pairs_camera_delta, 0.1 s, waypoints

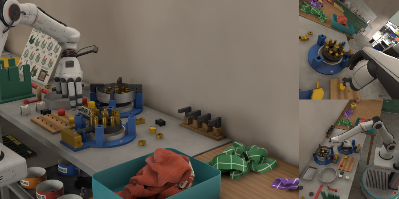R -303 17 1895, 3 96 26, 11 26 -96, 44, tips 21 34 177, 34 99 178, 9 99 178, -14 57 94, -30 55 84. Base. Camera 1513, -1 -95 -31

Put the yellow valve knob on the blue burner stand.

position x=-30 y=+18 z=+27 rotation rx=+0.3 ry=+0.4 rz=+0.8 grip=-1 thumb thumb_x=+0 thumb_y=+0 thumb_z=+0 index index_x=+0 index_y=+0 index_z=+0 middle middle_x=+0 middle_y=+0 middle_z=+0 ring ring_x=+0 ring_y=+0 ring_z=-1 little little_x=+0 little_y=+0 little_z=+0 | base forward=+0 left=+0 turn_left=+0.0
